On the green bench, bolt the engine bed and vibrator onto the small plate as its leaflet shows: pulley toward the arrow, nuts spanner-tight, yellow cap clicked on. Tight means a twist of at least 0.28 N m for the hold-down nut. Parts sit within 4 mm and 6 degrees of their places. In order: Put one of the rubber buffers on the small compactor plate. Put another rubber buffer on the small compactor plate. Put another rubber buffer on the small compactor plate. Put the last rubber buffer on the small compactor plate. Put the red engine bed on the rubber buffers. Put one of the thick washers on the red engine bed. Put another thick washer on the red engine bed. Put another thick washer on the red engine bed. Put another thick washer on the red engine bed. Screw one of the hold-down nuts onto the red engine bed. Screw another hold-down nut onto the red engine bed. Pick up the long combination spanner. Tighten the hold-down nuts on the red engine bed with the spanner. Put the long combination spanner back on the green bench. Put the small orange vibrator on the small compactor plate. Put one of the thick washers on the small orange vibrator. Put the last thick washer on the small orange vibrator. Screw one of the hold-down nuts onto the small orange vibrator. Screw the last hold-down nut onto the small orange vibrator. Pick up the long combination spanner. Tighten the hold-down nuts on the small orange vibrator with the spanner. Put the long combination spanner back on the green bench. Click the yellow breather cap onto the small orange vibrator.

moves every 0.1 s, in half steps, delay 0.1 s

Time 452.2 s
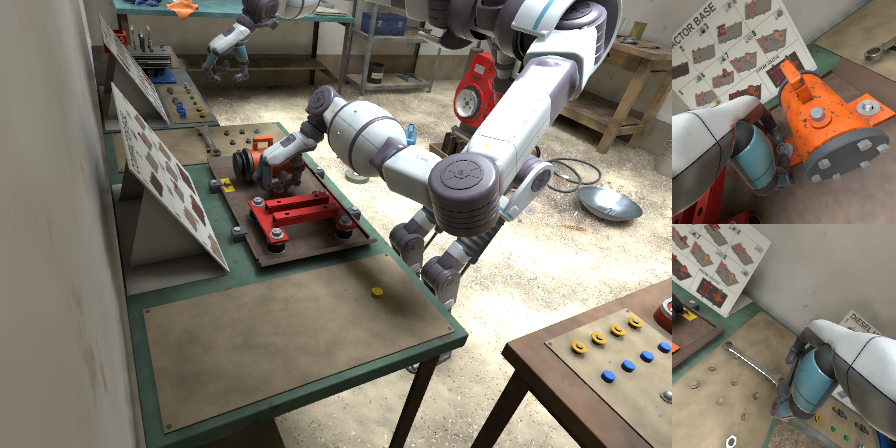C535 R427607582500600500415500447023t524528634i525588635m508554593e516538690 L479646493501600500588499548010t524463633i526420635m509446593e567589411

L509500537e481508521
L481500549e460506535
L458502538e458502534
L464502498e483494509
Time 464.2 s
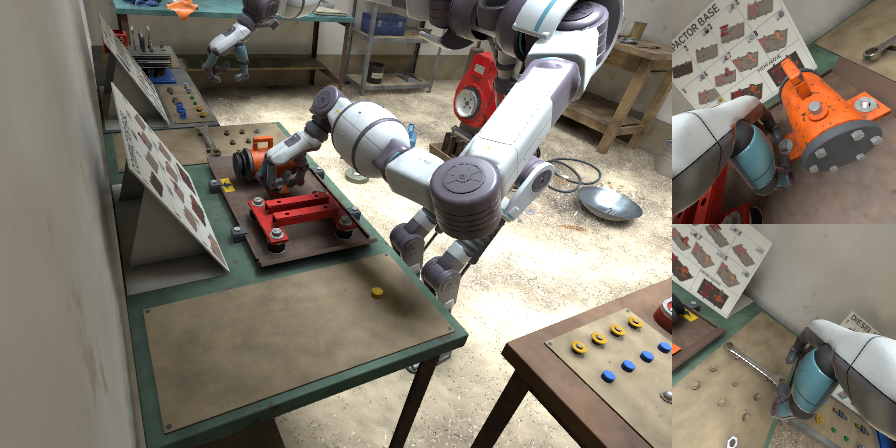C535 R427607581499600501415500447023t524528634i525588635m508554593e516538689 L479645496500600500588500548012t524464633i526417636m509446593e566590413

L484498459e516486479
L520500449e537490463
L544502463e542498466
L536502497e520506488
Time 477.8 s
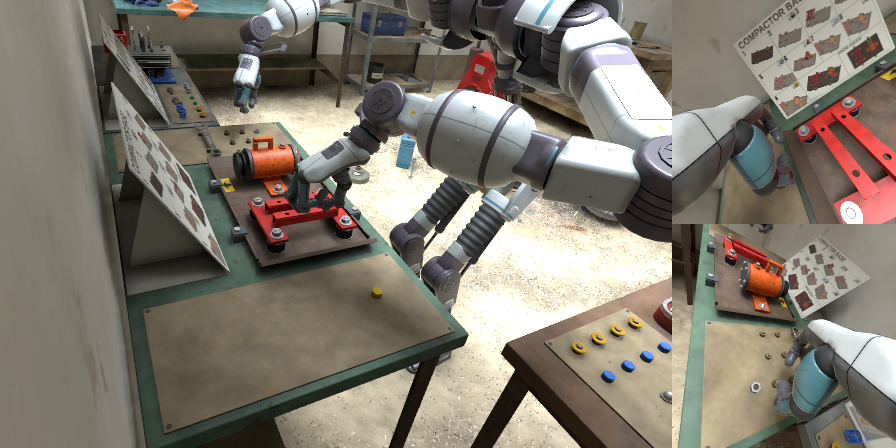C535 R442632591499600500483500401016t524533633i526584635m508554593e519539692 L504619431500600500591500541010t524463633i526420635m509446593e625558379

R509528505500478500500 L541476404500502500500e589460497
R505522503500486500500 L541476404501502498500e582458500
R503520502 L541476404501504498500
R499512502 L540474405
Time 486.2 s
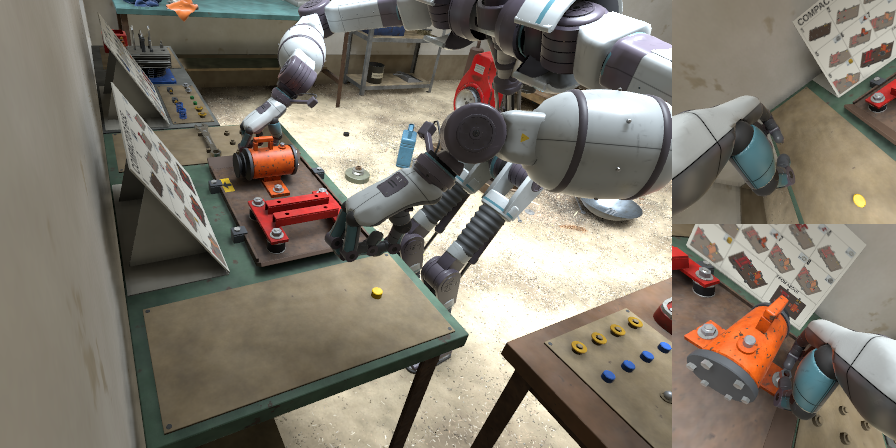C535 R460642530500600501414500449005t524539633i527574635m509555581e491568659 L524607385500600500593500537010t524463633i526420635m509446593e662541380

R500508500
R500510500
R500510500
R500510500
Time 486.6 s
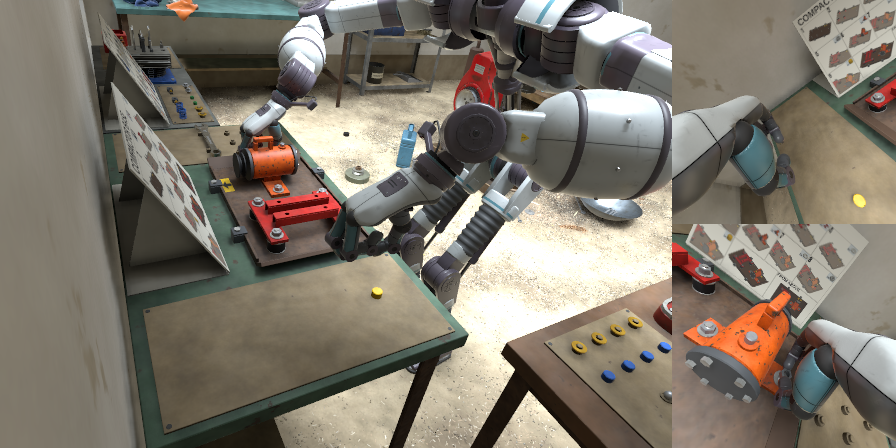C535 R460644530500600501414500449005t524539633i527574635m509555581e491568659 L524607385500600500593500537010t524463633i526420635m509446593e662541380

R500510500
Rt500503499i501496498
R500500500
hold
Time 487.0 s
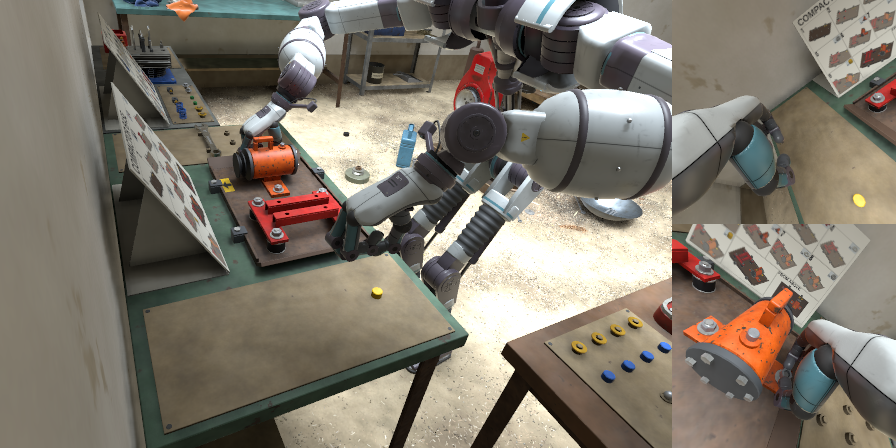C535 R460645530499600501414500449005t524539633i527574635m509555581e492569658 L524607385500600500593501537010t524463633i526420635m509446593e662541380

R500500500
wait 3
Rt500502499i500498499
Rt500501500i500499500
Rt500499500i500501500
hold
Rt500499500i500501500
Rt500498500i500501500
Rt500496500i500503500
hold
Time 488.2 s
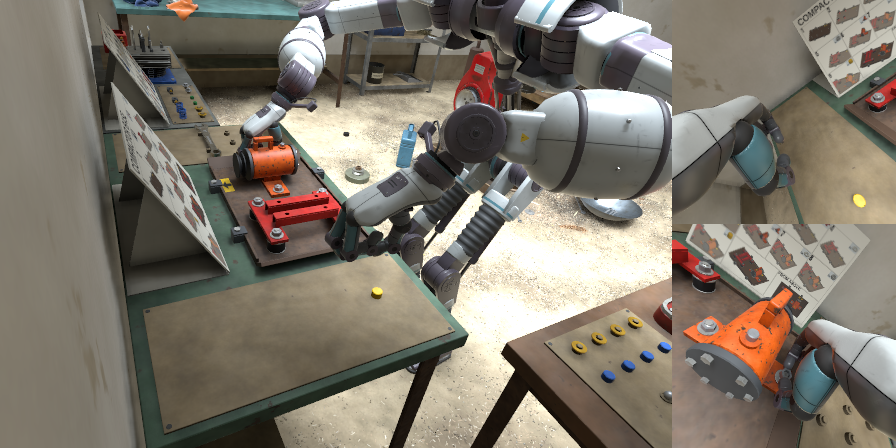C535 R460645530500600501414500449008t524537633i527575635m509555581e491569658 L524607385500600500593500537010t524463633i526420635m509446593e662541380

Rt500499500i499504500m500500503
Rt500502500m500499507
R500500500498504499500m500500508
R502504501498516499500m500500507
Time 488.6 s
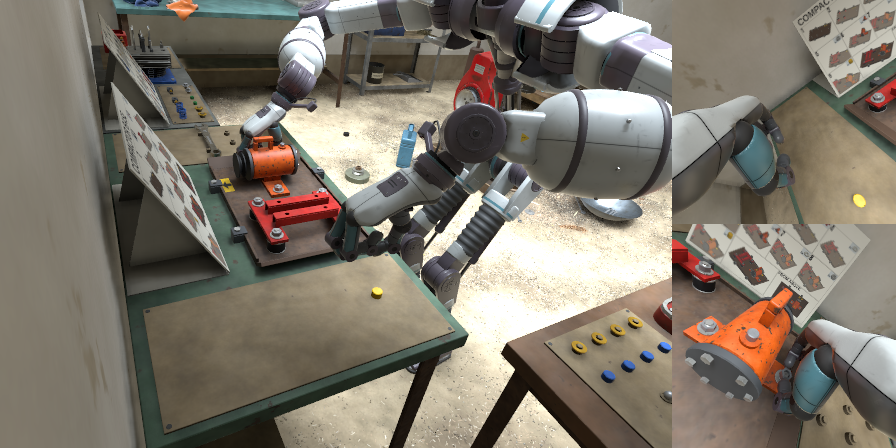C535 R460645530500600501414500449012t524535633i526579635m509554584e491569658 L524607385500600500593500537010t524463633i526420635m509446593e662541380

R507506495500520500500m500500505
R514504476500512500500
R518502476m500500502
R518502513
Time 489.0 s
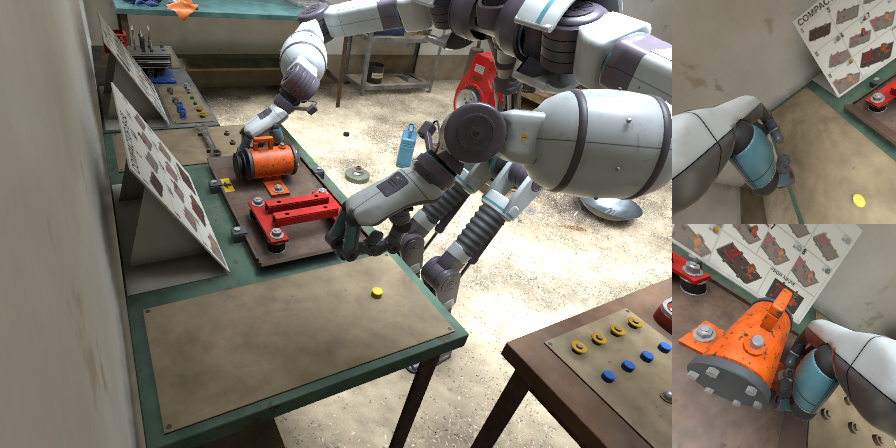C535 R462645528500600499409500458011t524536633i526580635m509554592e491572655 L524607385500600500593500537010t524463633i526420635m509446593e662541380

R506500542
R476500546
R459502528
R467500486i500496499e486496480
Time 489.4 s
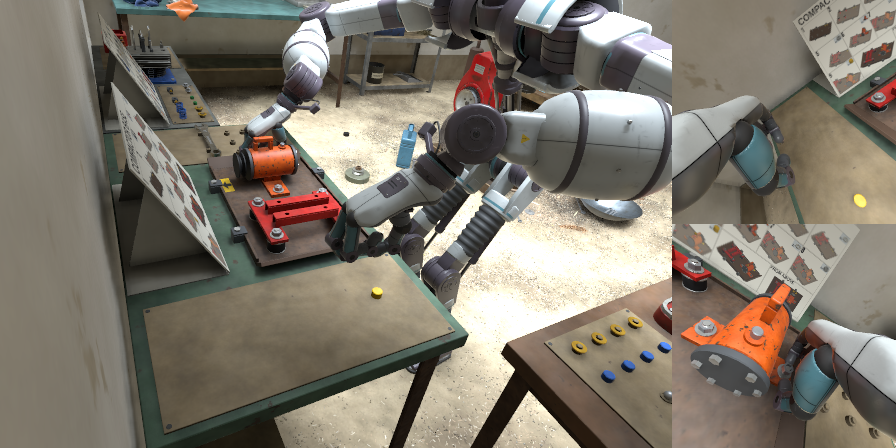C535 R463645532500600500409500458013t524536633i526585637m509554592e493571659 L524608384500600500593500537010t524463633i526420635m509446593e662541380

R490500453i500499500
R523500451
R539498471t504503500
R531500515t504503499
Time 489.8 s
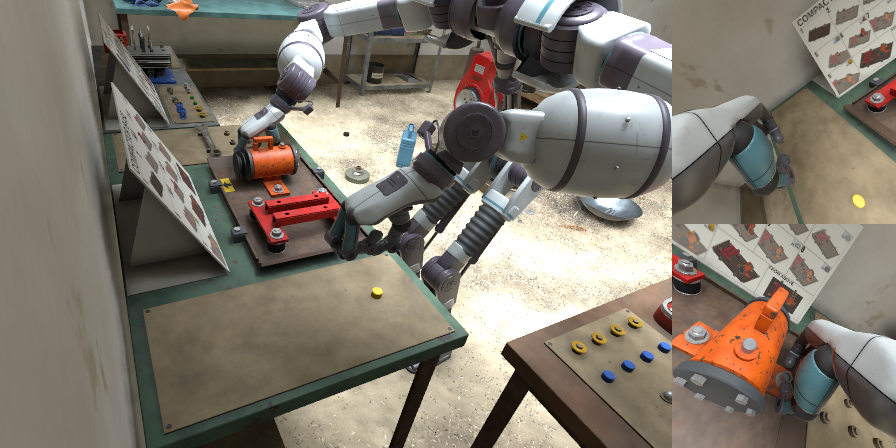C535 R459646529501600500409501458014t520533634i526580635m509554592e490572655 L524607385500600500593501537010t524463633i526420635m509446593e662541380

R511502545t501501500
R477500549
R459502528
R467500486i500496499e486498480
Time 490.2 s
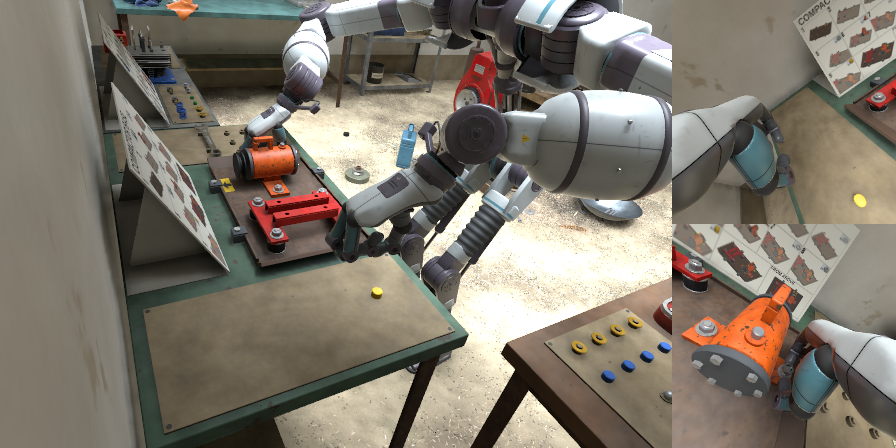C535 R462645533500600500409500458012t525537633i526583636m509554592e493571659 L524607384500600500593501537010t524463633i526420635m509446593e662541380

R490500453i500499500e475512458
R522500453
R538498473
R531502515t503504499
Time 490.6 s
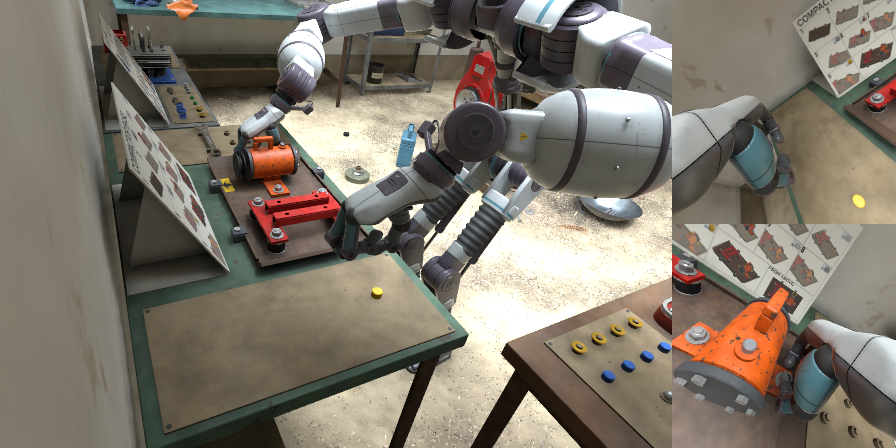C535 R460645528500600499409500458013t522534634i526580636m509554592e490572655 L524607385500600500593501537010t524463633i526420635m509446593e662541380

R511502545t500501500
R478500547
R459500528
R467500486i501496498
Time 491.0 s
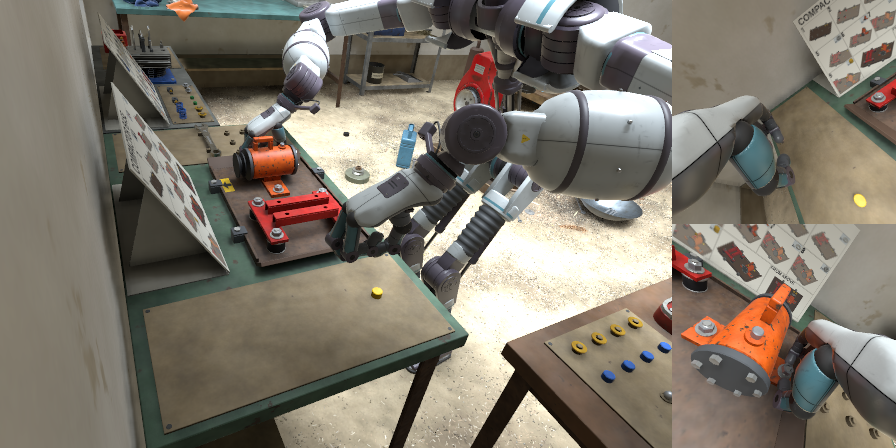C535 R462646533500600500409500458011t524537634i525583637m509554592e493570659 L524607384500600500593501537010t524463633i526420635m509446593e662541380

R489500455i500499499e475512458
R523500451
R541500472t504503499
R532500513t504504498
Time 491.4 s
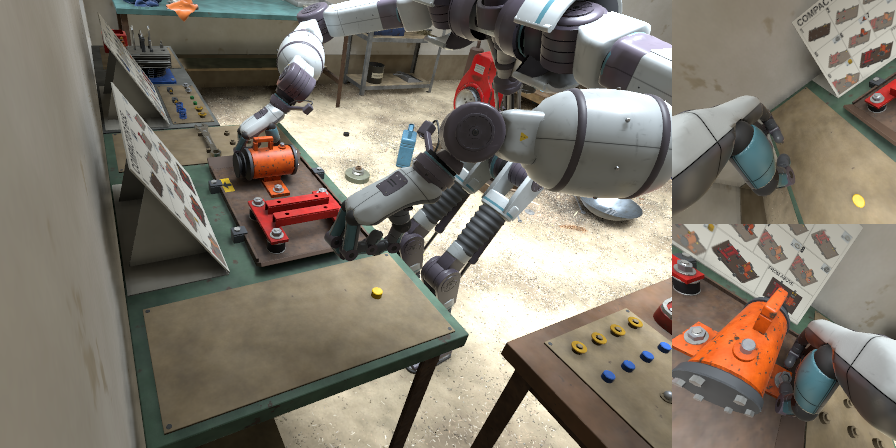C535 R460645528500600499409500458013t521533635i526580635m509554592e490572655 L524607385500600500593500537010t524463633i526420635m509446593e662541380

R509500544t501501499
R477500549
R459502528
R467500486
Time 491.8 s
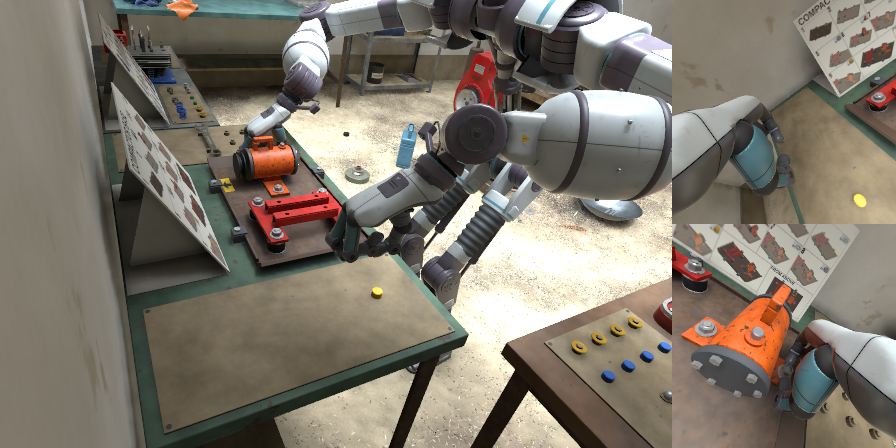C535 R462645533500600500409500458011t525537633i525583636m509554592e493570659 L524607384500600500593501537010t524463633i526420635m509446593e662541380

R490500453e475514458
R524500454e480516459
R539500471
R530500512t503503499
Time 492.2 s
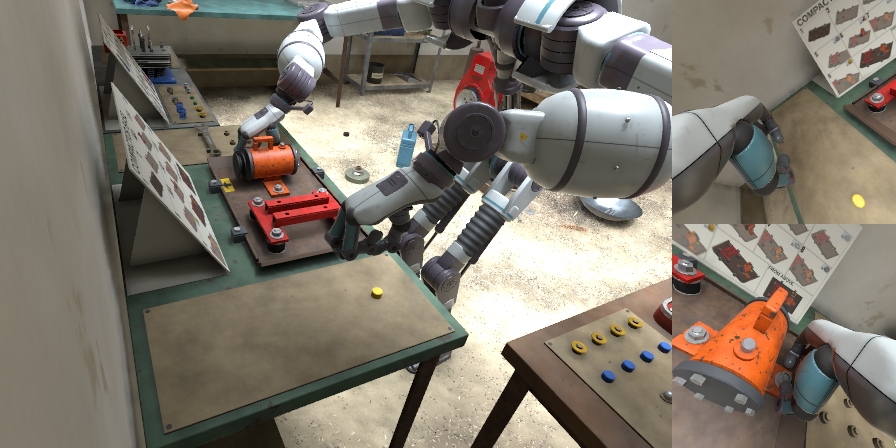C535 R460645528500600499409500458013t522534634i526580635m509554592e490572655 L524607385500600500593500537010t524463633i526420635m509446593e662541380

R511502545t501501500
R477500549
R464502530t499500500
R486500497
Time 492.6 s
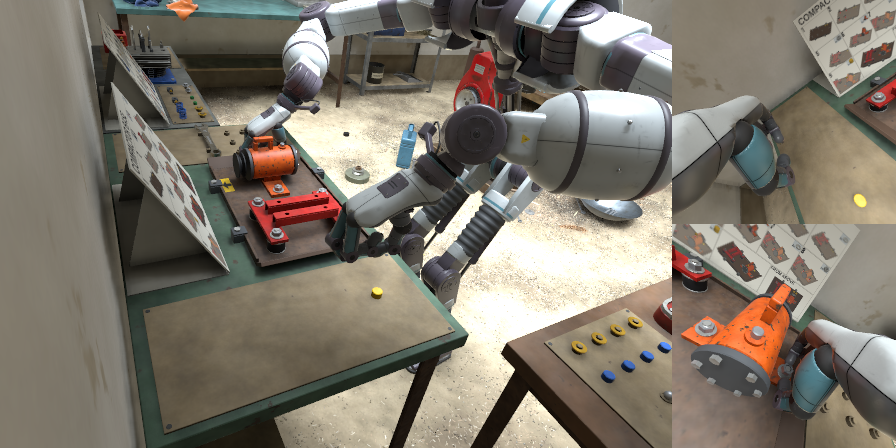C535 R462646533500600500409500458012t525537633i525583636m509554592e493570659 L524607384500600500593501537010t524463633i526420635m509446593e662541380

R506500473
R509500475
R504498489
hold
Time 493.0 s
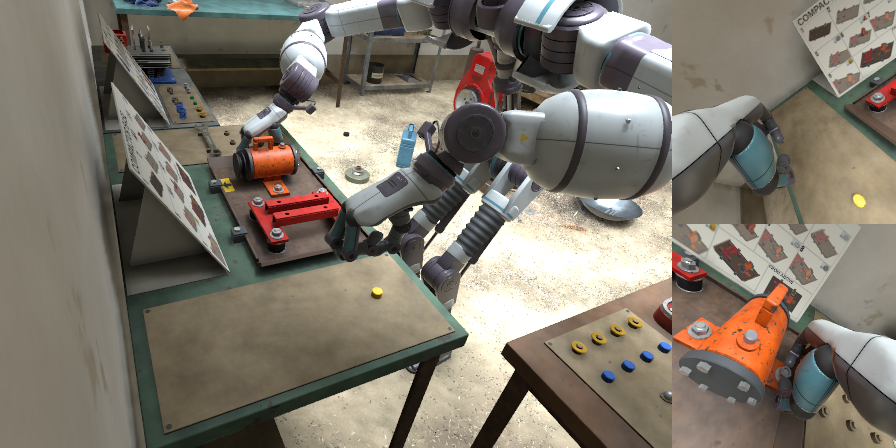C535 R461646531500600500409500458010t524537633i526580635m509554592e492572658 L524608385500600500593500537010t524463633i526420635m509446593e662541380

hold
hold
hold
R509502480e488504480
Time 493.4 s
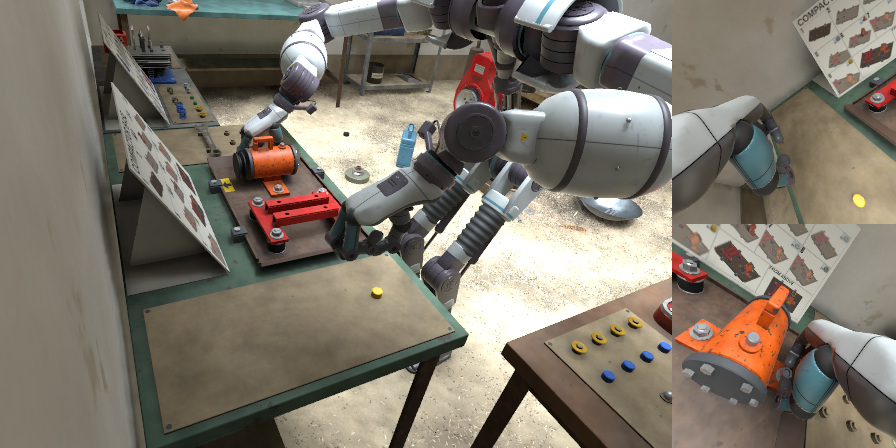C535 R461645531500600500409500458010t524537633i526580635m509554592e492572657 L524607385500600500593501537010t524463633i526420635m509446593e662541380

R516502468502502501500
R517500498
R512500536
R486500549
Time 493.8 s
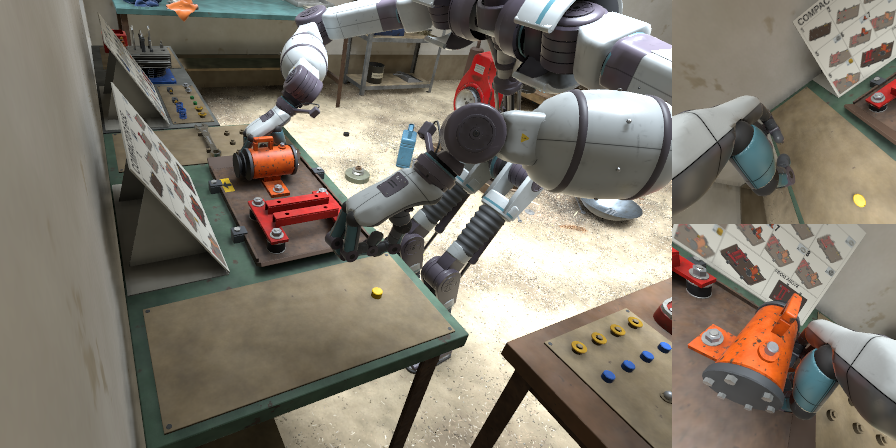C535 R463646527500600501409500459010t524537633i526580635m509554592e490573654 L524608384500600500593500537010t524463633i526420635m509446593e662541380

R461500537
R464502498
R480500459
R513500448e478516458
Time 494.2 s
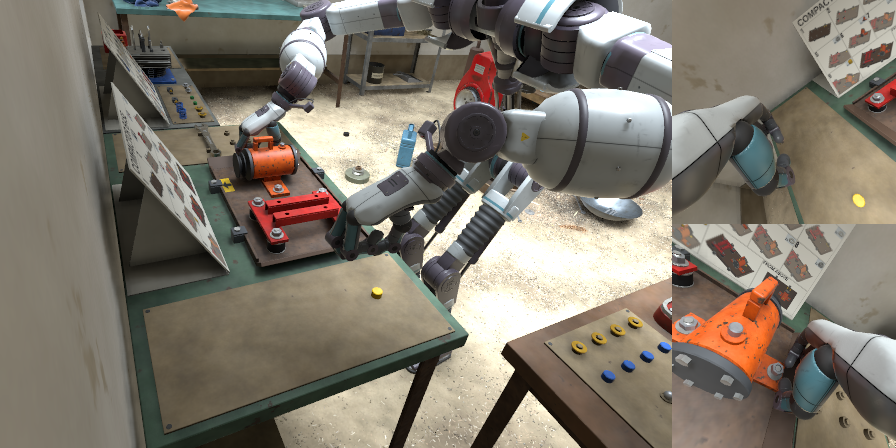C535 R458646534500600500409500459010t524537633i526580635m509554592e492570659 L524607385499600500593501537010t524463633i526420635m509446593e662541380

R538500464500500500500t503503500
R535500499t506504498
R520502539t502502499
R486498549
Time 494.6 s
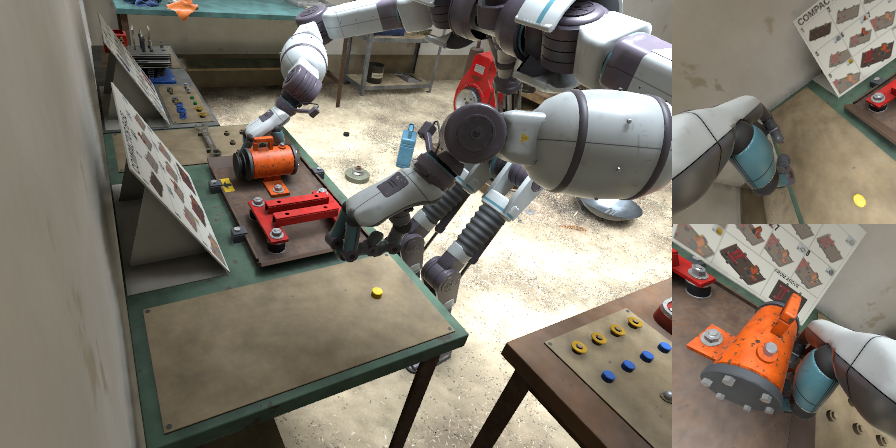C535 R463646527500600501409500458010t524536633i526580635m509554592e490573654 L524608384500600500593500537010t524463633i526420635m509446593e662541380

R461500537t499500500i500499500
R464502498i500496499
R480500459i500499500
R513500448e477518459
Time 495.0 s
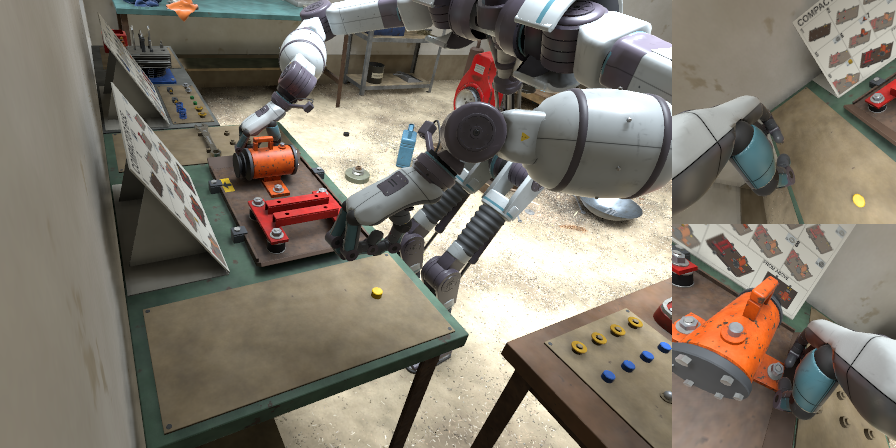C535 R458646534500600500409500459010t524537633i526580635m509554592e492570659 L524607385500600500593501537010t524463633i526420635m509446593e662541380

R537498463t503502500e486514472
R535500499t506504499e502502501
R520500539t502501500
R486500549
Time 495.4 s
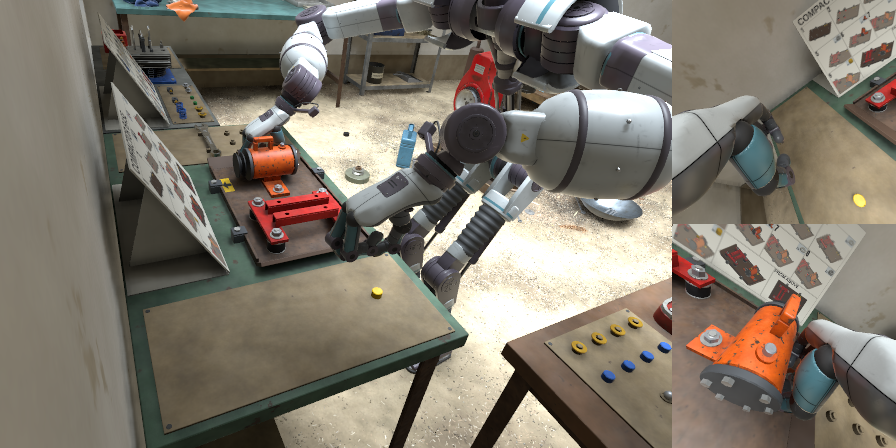C535 R462645526500600500409500458011t524536633i526580635m509554592e490573654 L524607385500600500593500537010t524463633i526420635m509446593e662541380

R461502537t499500500
R464502498
R481500460
R515500449
